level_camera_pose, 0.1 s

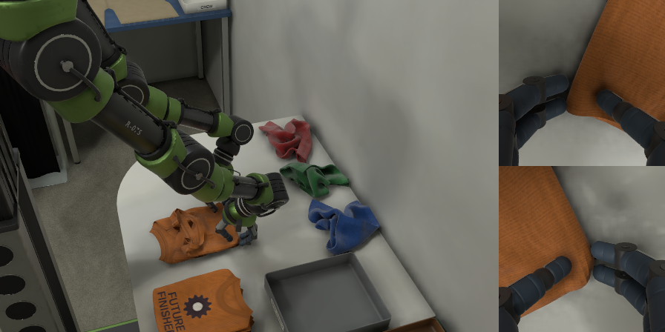R -31 1131 1009, -8 98 16, 100 9 -2, 17, tips 0 -18 143, 12 17 145, -12 17 145. L -79 1130 1138, 3 98 -18, -77 -9 -63, 25, tips 0 22 145, 12 -20 147, -12 -20 146. Base. Camera 1152, 0 65 76, 100 0 0
R492783502492598516600509498017t500500500i500500500m500500500 L480782535503598482423491437025t500500500i500500500m500500500 B500500500

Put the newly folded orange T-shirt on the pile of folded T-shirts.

R491783502492598516600509498000t500509496i500492497m500493497 L480783534503598482423491437018t500495499i500505499m500504499
